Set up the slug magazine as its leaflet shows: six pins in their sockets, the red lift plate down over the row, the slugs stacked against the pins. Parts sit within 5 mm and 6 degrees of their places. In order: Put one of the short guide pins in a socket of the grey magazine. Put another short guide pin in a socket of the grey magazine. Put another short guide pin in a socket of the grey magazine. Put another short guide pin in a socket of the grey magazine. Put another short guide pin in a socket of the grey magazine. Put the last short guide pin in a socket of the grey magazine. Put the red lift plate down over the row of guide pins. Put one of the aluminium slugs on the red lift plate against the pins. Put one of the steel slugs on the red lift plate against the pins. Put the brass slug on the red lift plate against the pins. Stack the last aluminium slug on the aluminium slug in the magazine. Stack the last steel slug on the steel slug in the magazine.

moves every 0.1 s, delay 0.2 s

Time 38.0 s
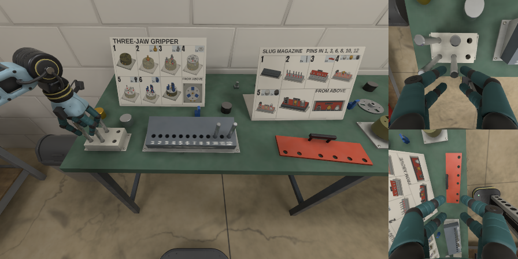C550 R627552334501600508490509401026t519479631i519521631m481521631r481479631e622529260 L413603339500600500600500499022t519519631i519481631m481481631r481519631e382549269 E500550

Lt500496500i500505500m500505500r500496500
L500499499t500496500i500505500m500505500r500496500
Lt500501500i500499500m500505500r500496500
Lm500505500r500496500
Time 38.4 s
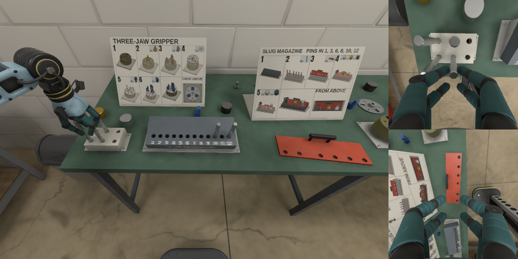C550 R627552334501600508490509401026t519479631i519521631m481521631r481479631e622529260 L413603340500600500600500499012t519514631i519486631m481487631r481514631e383549269 E500550

Li500500499m500505500r500496500
Lm500505500r500496500
Lr500496500
Lr500496500
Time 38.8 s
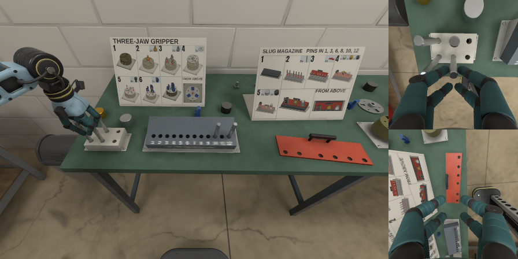C550 R627552334501600508490509401026t519479631i519521631m481521631r481479631e622529260 L413603340500600500600500499013t519515631i519486631m481493631r481510631e383549269 E500550

Lt500496499i500507498m500507497r500494498
Lt500488495i500518492m500518490r500483491
Lt500481491i500527485m500527482r500474483
Lt500481491i500528484m500528481r500472482
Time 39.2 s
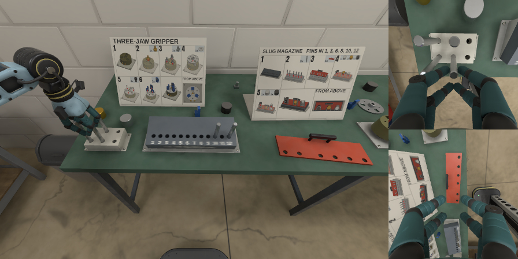C550 R627552334501600508490509401026t519479631i519521631m481521631r481479631e622529260 L413603340500600500600500499011t519514631i519487631m481495631r481507631e383549269 E500550

hold
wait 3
L501498499
hold
hold
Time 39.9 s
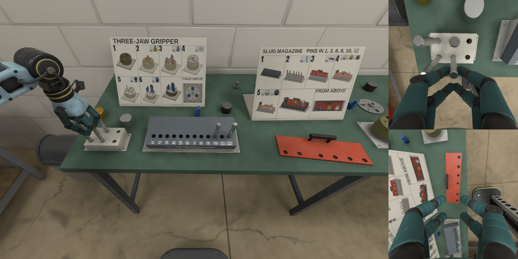C550 R627552334501600508490509401026t519479631i519521631m481521631r481479631e622529260 L413603340500600500600500499008t519513630i519489630m481496631r481506630e383549269 E500550

hold
L500489498
L500477498
L500464498
L503458498
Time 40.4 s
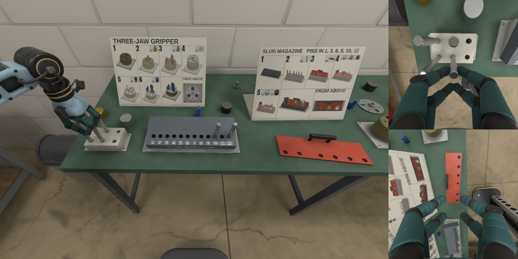C550 R627552334501600508490509401026t519479631i519521631m481521631r481479631e622529260 L414602340500600500600500499008t519513630i519489630m481496631r481506630e383549269 E500550

L519461497502500500500
L537468496504500500500
L554480494505500500500
L563489492506500500500
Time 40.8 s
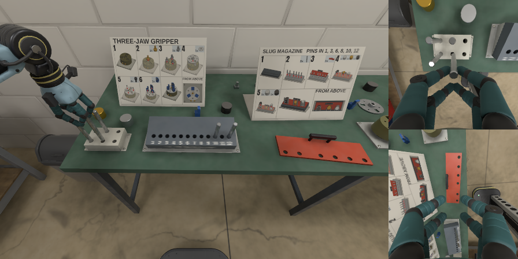C550 R627552334501600508490509401026t519479631i519521631m481521631r481479631e622529260 L415590339500600501600500499008t519513630i519489630m481496631r481506630e383546270 E500550

L567496491507500499500e516492521
L569498491507500499500
L569498491507500499500
L569498491507500499500
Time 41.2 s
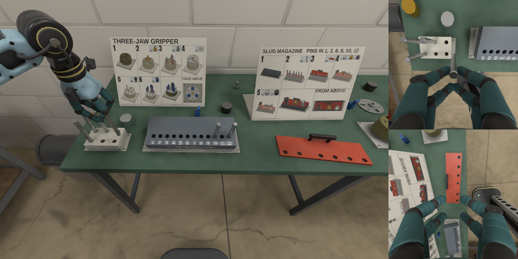C550 R627552334501600508490509401026t519479631i519521631m481521631r481479631e622529260 L435585338499600508600501499008t519513630i519489630m481496631r481506630e387544275 E500550

L569498491507500499500
L569498492507500499500
L569498492507501499500
L569498492507501499500e545491529
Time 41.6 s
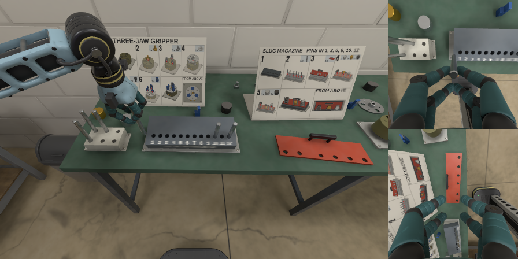C550 R627551334501600508490509401026t519479631i519521631m481521631r481479631e622529260 L459584335499599516600501499008t519513630i519489630m481496631r481506630e396541285 E500550

L569498491507500499500e549488526
L569498491508500499500
L566500492508500499500
L561503493507501499500
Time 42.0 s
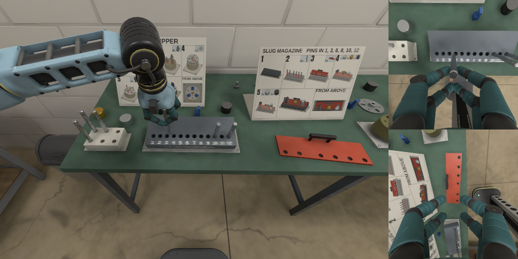C550 R627551334501600508490509401026t519479631i519521631m481521631r481479631e621529260 L483584333499597524600501499008t519513630i519489630m481496631r481506630e411538295 E500550

L545511497
L528517501503500498500
L513517503
L504512503502500499500
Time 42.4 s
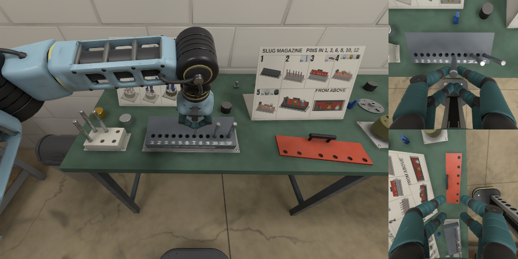C550 R627551334501600509490509401026t519479631i519521631m481521631r481479631e621529260 L504585332499595531600501499008t519513630i519489630m481496631r481506630e428536301 E500550

L500506501
hold
hold
hold
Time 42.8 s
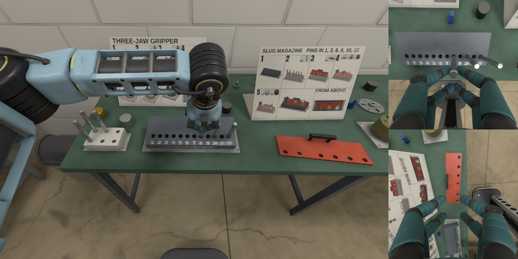C550 R627551334501600508490509401026t519479631i519521631m481521631r481479631e621529260 L507590333500595532600500499008t519513630i519489630m481496631r481506630e432538302 E500550

hold
hold
hold
hold
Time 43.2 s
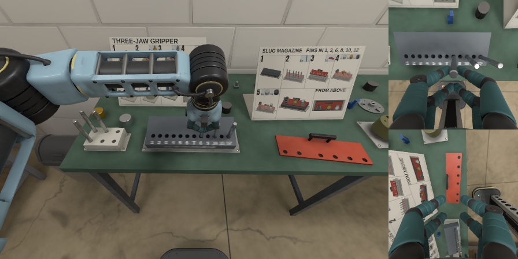C550 R627551334501600508490509401026t519479631i519521631m481521631r481479631e621529260 L507590333500595533600500499008t519513630i519489630m481496631r481506630e431538303 E500550

L498499499
hold
hold
L498499499
